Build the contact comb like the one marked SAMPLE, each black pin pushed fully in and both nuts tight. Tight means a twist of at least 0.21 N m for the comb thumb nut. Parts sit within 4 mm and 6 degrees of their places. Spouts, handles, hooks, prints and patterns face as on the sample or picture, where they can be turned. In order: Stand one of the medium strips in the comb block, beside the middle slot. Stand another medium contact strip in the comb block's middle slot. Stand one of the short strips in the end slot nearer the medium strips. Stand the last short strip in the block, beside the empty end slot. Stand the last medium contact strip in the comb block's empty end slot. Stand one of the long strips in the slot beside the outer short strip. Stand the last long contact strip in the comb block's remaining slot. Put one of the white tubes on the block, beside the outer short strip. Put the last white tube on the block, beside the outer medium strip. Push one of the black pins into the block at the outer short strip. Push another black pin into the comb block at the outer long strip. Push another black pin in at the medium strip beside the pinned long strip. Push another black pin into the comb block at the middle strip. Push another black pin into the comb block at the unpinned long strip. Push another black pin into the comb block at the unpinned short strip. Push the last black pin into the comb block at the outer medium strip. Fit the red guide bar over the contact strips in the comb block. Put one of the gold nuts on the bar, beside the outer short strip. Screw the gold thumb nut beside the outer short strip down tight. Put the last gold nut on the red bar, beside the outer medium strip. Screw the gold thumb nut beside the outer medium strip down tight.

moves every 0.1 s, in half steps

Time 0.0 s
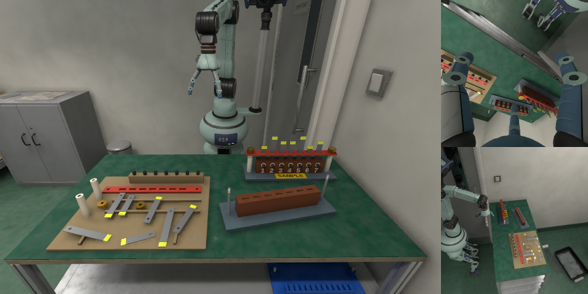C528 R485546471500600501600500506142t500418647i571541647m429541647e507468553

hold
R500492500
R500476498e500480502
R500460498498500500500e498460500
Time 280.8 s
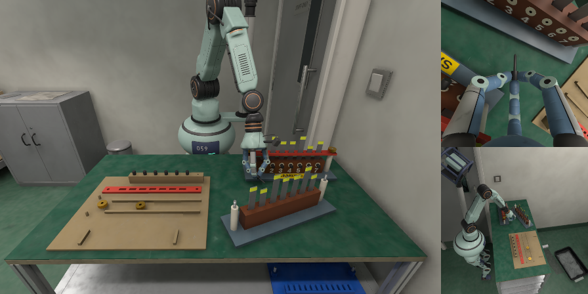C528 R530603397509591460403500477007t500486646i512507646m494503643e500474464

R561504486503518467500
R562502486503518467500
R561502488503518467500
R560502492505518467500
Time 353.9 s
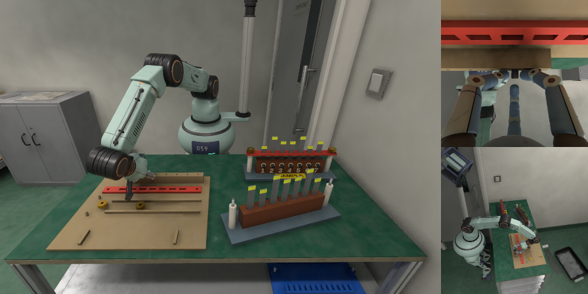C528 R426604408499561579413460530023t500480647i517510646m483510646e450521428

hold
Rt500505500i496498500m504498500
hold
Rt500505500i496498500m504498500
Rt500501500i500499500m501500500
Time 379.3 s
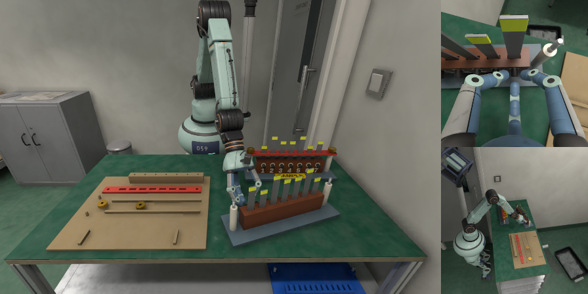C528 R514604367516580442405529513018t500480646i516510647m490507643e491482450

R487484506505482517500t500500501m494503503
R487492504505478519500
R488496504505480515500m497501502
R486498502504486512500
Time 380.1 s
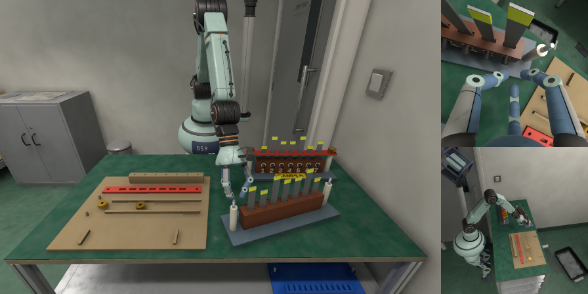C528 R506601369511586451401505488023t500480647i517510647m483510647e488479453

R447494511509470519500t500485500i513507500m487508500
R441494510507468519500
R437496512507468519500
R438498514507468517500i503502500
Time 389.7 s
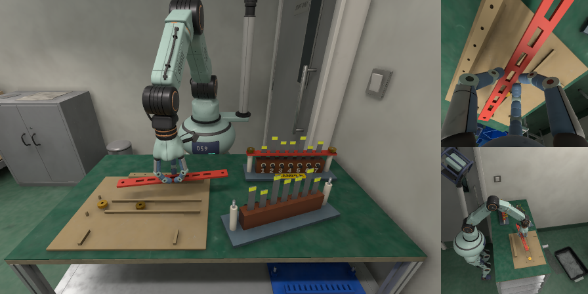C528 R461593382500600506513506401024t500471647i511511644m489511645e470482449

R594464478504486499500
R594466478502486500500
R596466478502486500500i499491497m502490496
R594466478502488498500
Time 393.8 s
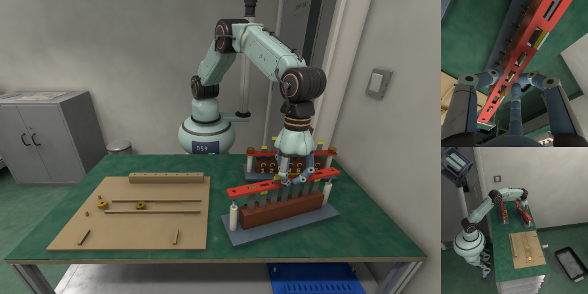C528 R543582363502600493529493405024t500471647i511510644m489510644e507496443

R500510500
R500510500
R500510500
R500510500
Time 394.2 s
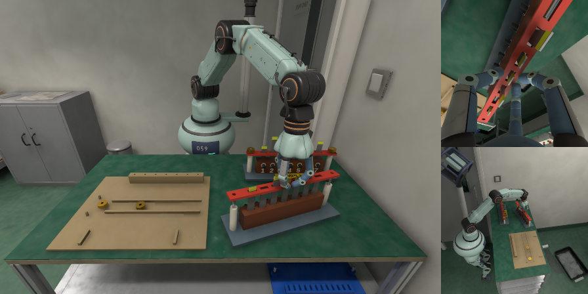C528 R543584363502600493529493405024t500471647i511510644m489510644e507497442

R500508500
hold
hold
R500500500
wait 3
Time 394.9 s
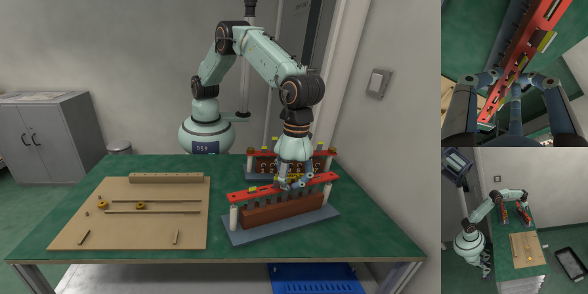C528 R543585363502600493529493405024t500471647i511510644m489510644e507497442

R500500500498500498500t500515495m500490498
hold
R500502502
R500506500
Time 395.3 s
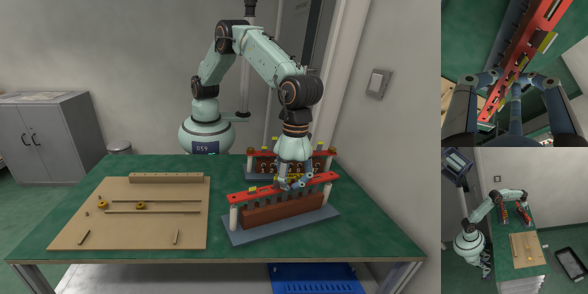C528 R543586363503600492529492405024t500471647i511510644m489510644e507496442

R500508500
R500508500
R500508500
R500510500
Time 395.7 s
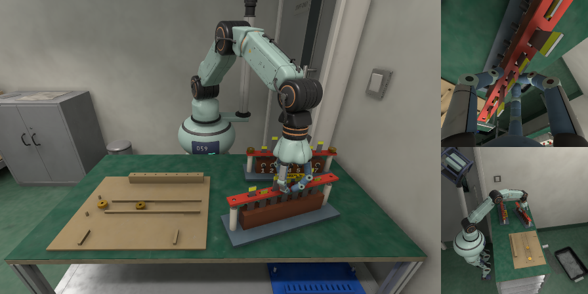C528 R544588363503600492529492405024t500471647i511510644m489510644e507497442

R500512500
R500512500
R500514500
R500514500
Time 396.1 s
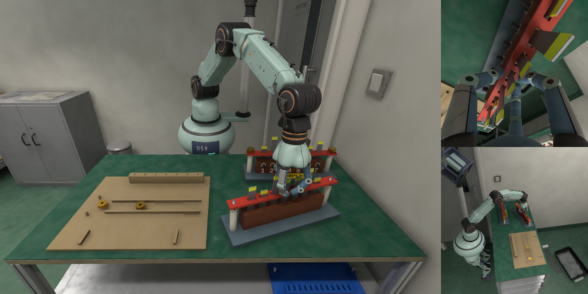C528 R544591363503600492529492405024t500471647i511510644m489510644e508498441

R500510500
R498508502
hold
R500500500
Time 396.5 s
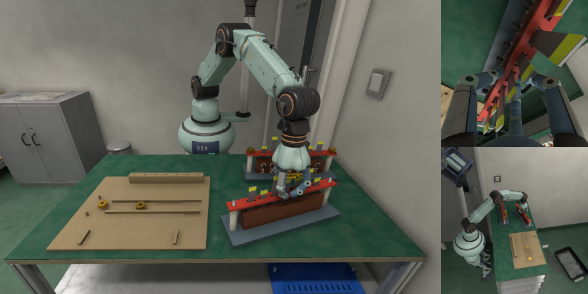C528 R543592363503600492529492405024t500471647i511510644m489510644e508499441

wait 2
R500500500t500507498i500496499m501496499
Rt500499500i500499500m500499500
Rt500498500i502501500m498501500
Rt500496500i504502500m496502500
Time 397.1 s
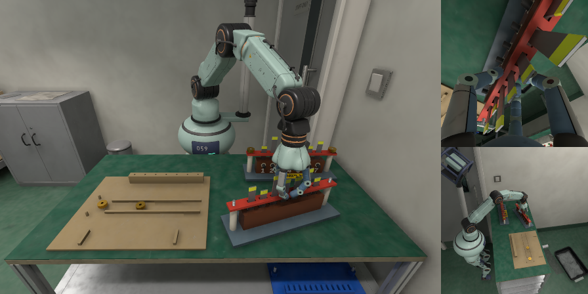C528 R544592363503600492529492405025t500470647i511510644m489511645e508499441

Rt500491499i515507501m485507501
Rt500493500i515506502m484507502
Rt500499500i513505502m487505502
Rt500503500m493502501
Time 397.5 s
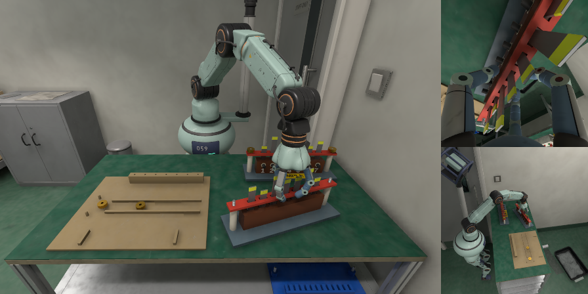C528 R544592363503600492529492405050t500462647i526516646m474517646e508499441

R500494500i504501501
R500482500m498500500
R500468500
R500456500
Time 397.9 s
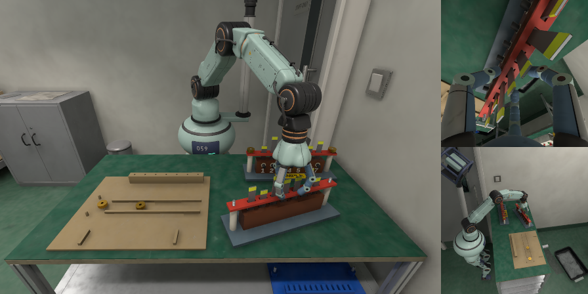C528 R543589363503600492529492405052t500465647i529517647m471518647e507497441

R500444500
R500432500
R486432500504500497500
R462436500509504494500
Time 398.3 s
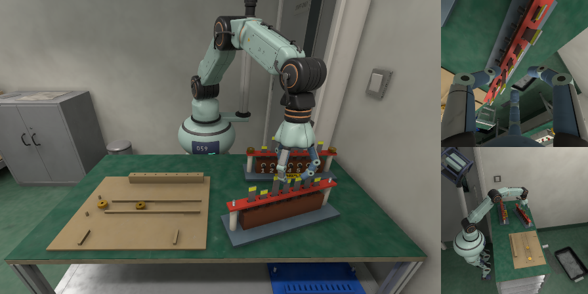C528 R542575363504600493529492405053t500465647i529517647m471518647e505493444

R431454501513504494500
R408478505515504493500
R396498507513500496500
R394508508510496498500
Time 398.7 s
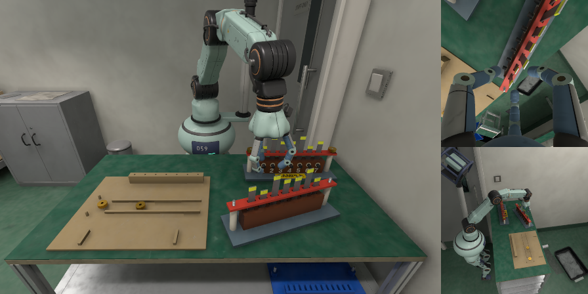C528 R527569364508600502527500404053t500465647i529517647m471518647e496489444

R396516509509492503500
R398522509507490505500
R400524507507490505500t500506500i496497500m504497500
R398526507507490505500
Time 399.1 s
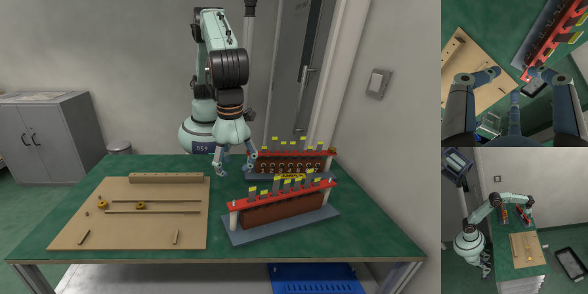C528 R504572366507599508533505406053t500465647i529517647m471517647e486488443

R398528507507490503500t500506500i496497500m504497500
R400528507507490503500t500501500i499499500m501499500
R400528507505492503500t500505498i495497498m505497498
R398530507504492501500t500502500i498499500m502499500
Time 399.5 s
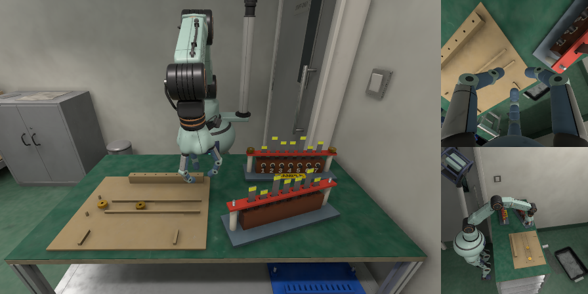C528 R479579368504599514540511409041t500472647i525514646m475514646e477490441

R398528509502492500500t500504499i496498499m504498499
R400526509500494500500t500506498i493496497m507496497
R400526509500494500500t500499501i500500501m500500501
R398528509498494500500t500497501
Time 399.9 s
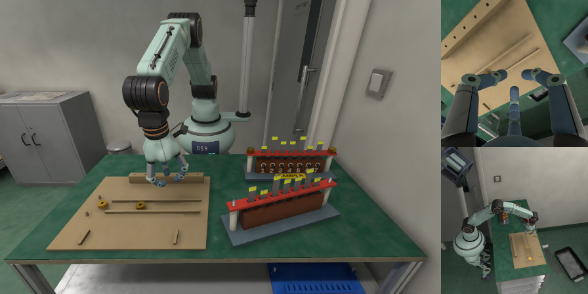C528 R457585370504599515545511411029t500477645i519511645m481511644e467492440

R398528509496494501500
R398528509496494501500
R398530509496494503500i501501500
R398530511494494503500
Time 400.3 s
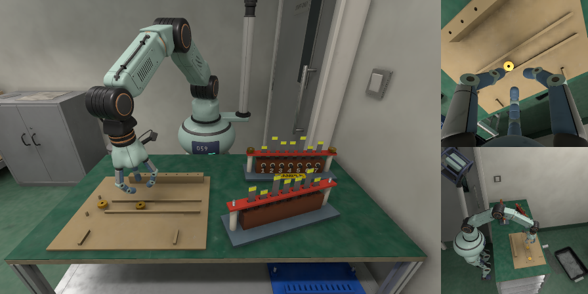C528 R434592371504599513549509413037t500473647i523513647m477513647e456496439

R402528510492494503500
R400530511492494503500
R402528510490494504500
R404528510488496502500
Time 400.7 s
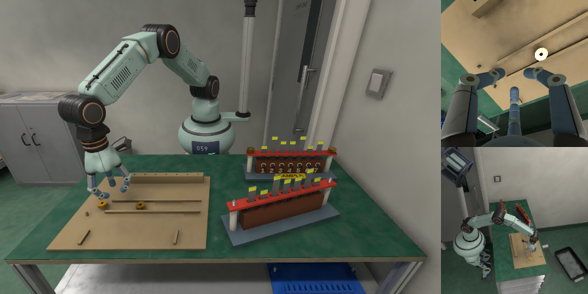C528 R412598373502600507553505415037t500473647i523513647m477513647e446500440

R420532507488496502500
R450540504492498501500
R474532502496500503500
R492514501
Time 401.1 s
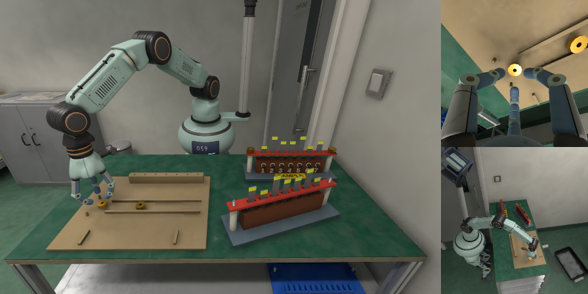C528 R400606374501600501554500416037t500473647i523514647m477513647e439505441

hold
R500500500498500500500
hold
R500500500
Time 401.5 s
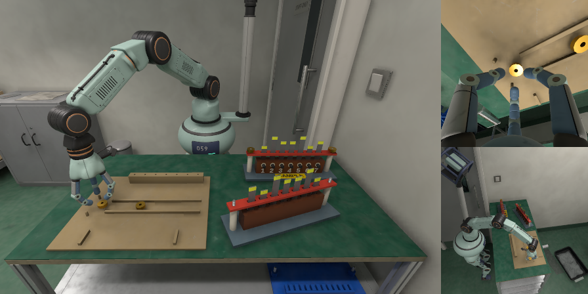C528 R400606374501600500554500416037t500473647i523514647m477513647e439504441

R504506501
R507520503
R507530503
R504530501
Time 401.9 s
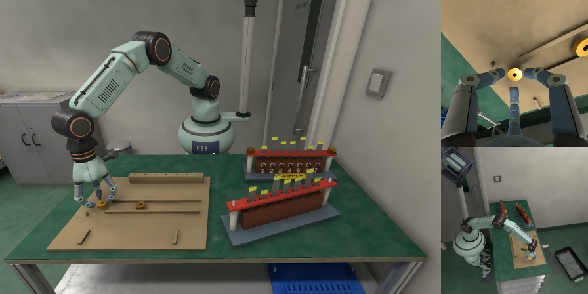C528 R400610375501600500554500416037t500473647i523514647m477513647e439505440

R502526500
R500518500
R500510500
hold
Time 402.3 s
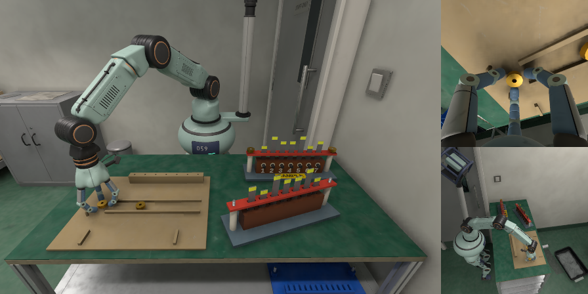C528 R401614375501600500554500416037t500473647i523514647m477513647e438507439

hold
Rt500506500i495497500m506497500
Rt500512500i489494500m511494500
Rt500512500i489494500m511494500
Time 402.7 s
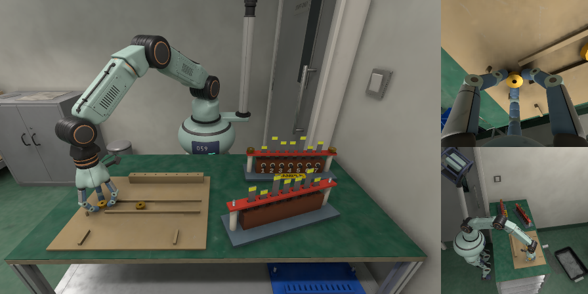C528 R401614375501600500554500416025t500479647i518511647m482511648e438507439

Rt500507500i492495500
Rt500503497i495497496m505496496
Rt500506495i491494493m510493492
Rt500509494i487493491m513492491
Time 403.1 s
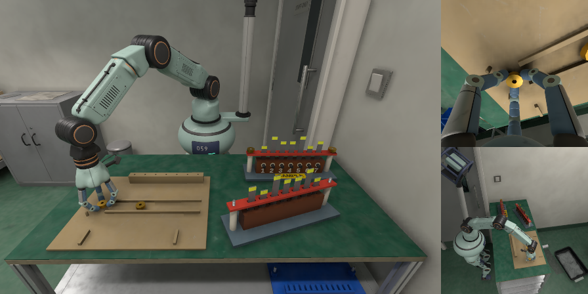C528 R401614375501600500554500416024t500479646i517510647m483510647e438507439

R500492500i488494494
R500482500m512493494
R500472500i489495495
R500470500
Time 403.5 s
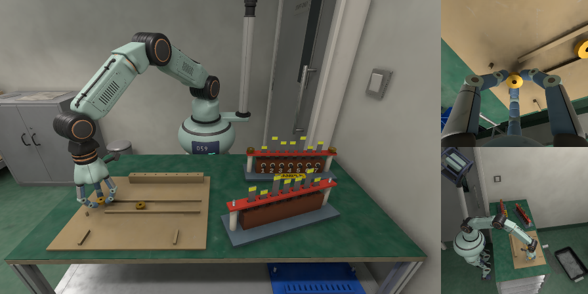C528 R401610375501600500554499416023t500480646i517510646m483510646e439505440

R500480500
hold
hold
hold
R516484499504500501500
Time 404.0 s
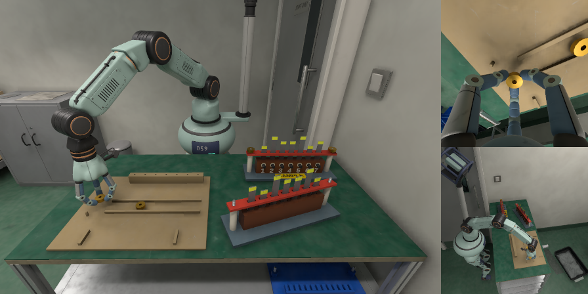C528 R401608375501600500554500416023t500480646i517510646m483510646e439504440

R538472500508498501500
R567470501514494500500
R589476501518492499500
R602476501518490497500
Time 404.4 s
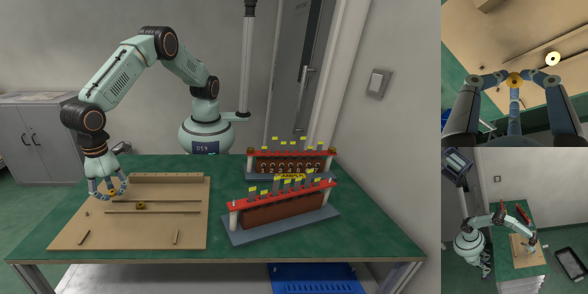C528 R411603375500600508556506418023t500480646i517510646m483510646e447501439

R604476503515490495500
R602476503511488492500
R606474503509488490500
R606474503509486490500
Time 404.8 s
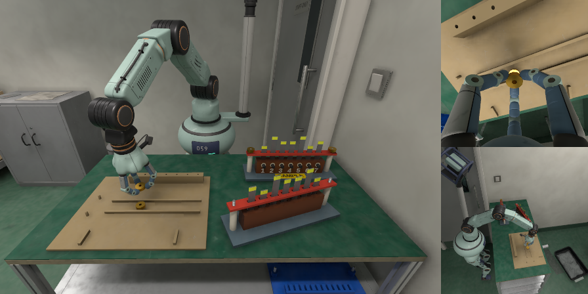C528 R437597376503598518564512424023t500480646i517510646m483510646e457496439

R604474503509486490500
R604476503509484490500
R606476503509482492500
R606476505510482496500
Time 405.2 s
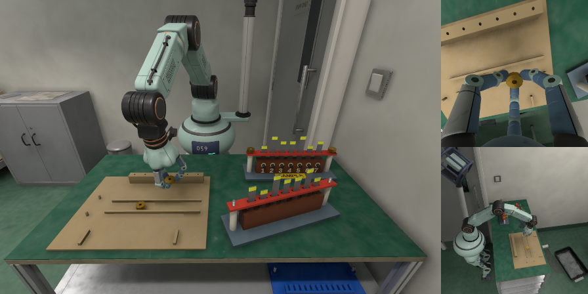C528 R458592377506597524573512433023t500480646i517510646m483510646e468494439

R604476505510482498500
R606476505510482498500
R606476505508482499500
R607476507506482499500
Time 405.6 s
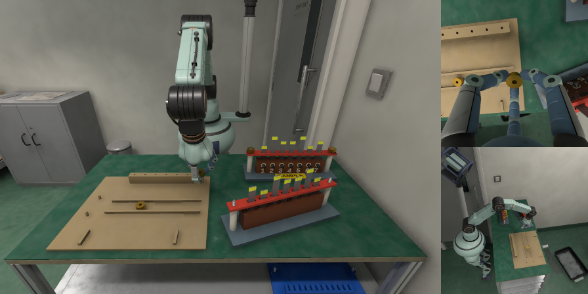C528 R484586379502595532582516446023t500480646i517510646m483510646e480493438

R607474507504480501500
R607476507502480502500
R609476506500482500500
R607476507500482500500
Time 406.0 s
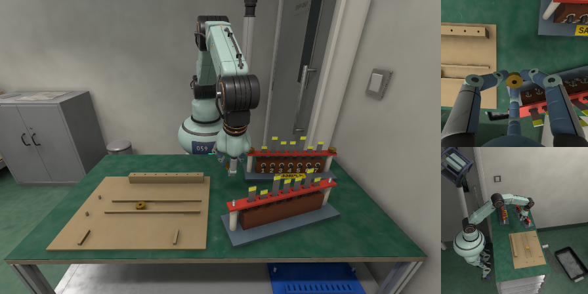C528 R507580380496594533589518459023t500480646i517510646m483510646e492494439

R605478507498484500500
R607478507496484499500
R607478509495484497500
R607480511493484497500
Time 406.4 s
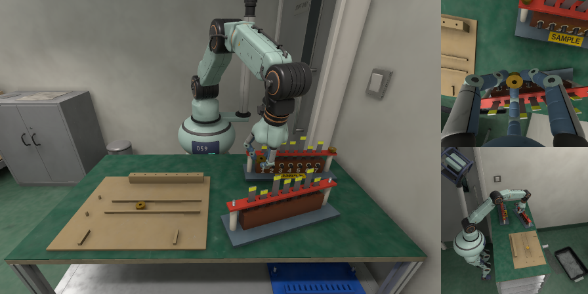C528 R530575382492595530594517470023t500480646i517510646m483510646e504496441

R607480511493486495500
R605484507491486493500
R608488502488488492500
R607494498485490492500
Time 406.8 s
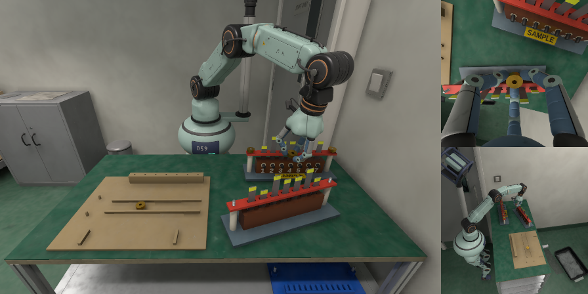C528 R554572383493597523597512479023t500480646i517510646m483510646e515500443

R606502490483494493500
R601512483478498491500
R589524477474502492500
R567532477479504495500
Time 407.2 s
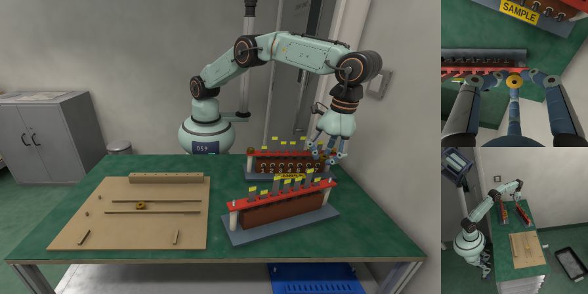C528 R575574379497600507598504480023t500480646i517510646m483510646e525508444

R542534483485502496500
R518522489
hold
hold
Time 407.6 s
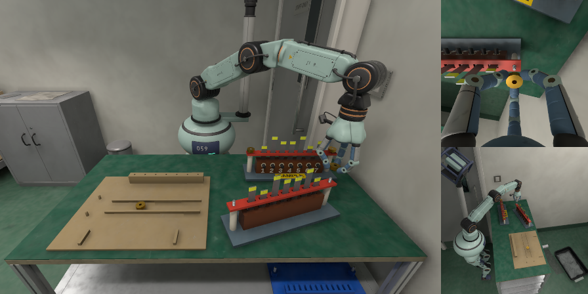C528 R581579377499600501598501479023t500480646i517510646m483510646e528512444

hold
R498510502498502498500
R498522502497502496500
R498526502
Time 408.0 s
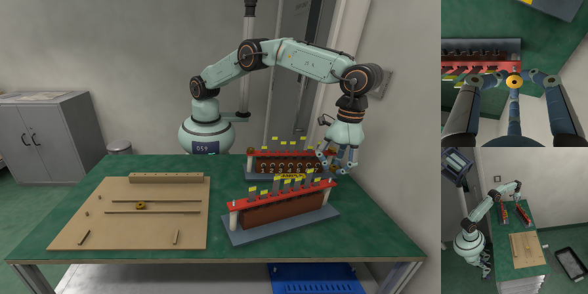C528 R581582377500600500598500478023t500480646i517510646m483510646e528509445

R498524500
R498518500
R500512500
R500510500
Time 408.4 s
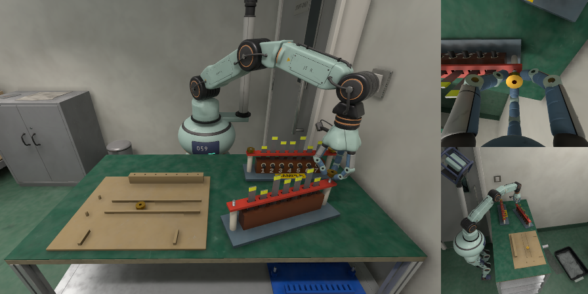C528 R581586377500600500598499478023t500480646i517510646m483510646e528510445

R500508500i488495494m511492494
R500508500
R500508500
R500508500
